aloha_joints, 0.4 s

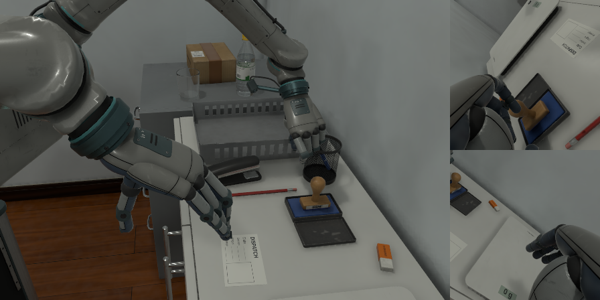R joints 159 55 38 126 84 58 -155, 480 -139 1060, 0 0 -100, 93 36 0, 93, tips 15 -10 122, 21 103 119, 4 105 123, -13 105 119, -28 102 98. L joints 135 17 -12 86 64 -55 -112, 593 290 901, 16 6 -99, -39 92 -1, 24, tips 16 -18 106, 16 -78 105, 7 -37 87, -9 -31 78, -18 -32 70. Torso joints 779. Camera 631 -464 1378, -23 82 -53, 96 27 1
[2.350, 0.298, -0.210, 1.505, 1.119, -0.958, -1.953, 0.26, 0.016, -0.018, 0.106, 0.016, -0.078, 0.105, 0.007, -0.037, 0.087, -0.009, -0.031, 0.078, -0.018, -0.032, 0.070, 2.769, 0.969, 0.663, 2.200, 1.467, 1.018, -2.712, 1.00, 0.015, -0.010, 0.122, 0.021, 0.103, 0.119, 0.004, 0.105, 0.123, -0.013, 0.105, 0.119, -0.028, 0.102, 0.098, 0.779]

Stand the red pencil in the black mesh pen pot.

[2.183, 0.337, -0.202, 1.394, 1.077, -1.189, -1.911, 0.26, 0.016, -0.018, 0.106, 0.016, -0.078, 0.105, 0.007, -0.036, 0.086, -0.009, -0.031, 0.077, -0.018, -0.032, 0.071, 2.768, 0.967, 0.662, 2.201, 1.465, 1.017, -2.708, 1.00, 0.015, -0.010, 0.122, 0.021, 0.103, 0.119, 0.004, 0.105, 0.123, -0.013, 0.105, 0.119, -0.028, 0.101, 0.098, 0.780]
